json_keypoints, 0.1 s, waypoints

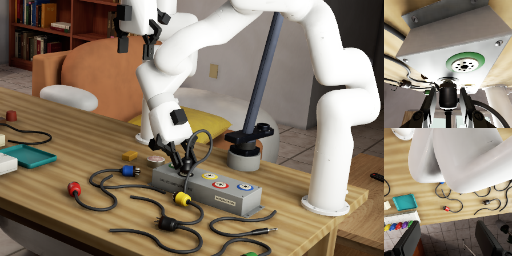R 381 -93 1140, 0 0 -100, 0 100 0, 89. L 297 28 872, 7 65 -75, -100 9 -1, 42. Camera 1468 1117 1425, -71 -65 -28, -69 72 8
{"right": {"points": [380.5, -92.6, 1259.5, 380.5, -147.0, 1139.5, 380.5, -38.1, 1139.5]}, "left": {"points": [289.3, -50.5, 961.9, 266.5, 30.9, 871.3, 327.9, 25.2, 871.7]}}

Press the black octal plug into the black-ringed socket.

{"left": {"points": [290.1, -42.6, 996.1, 266.6, 37.5, 904.5, 328.9, 31.5, 904.5]}}
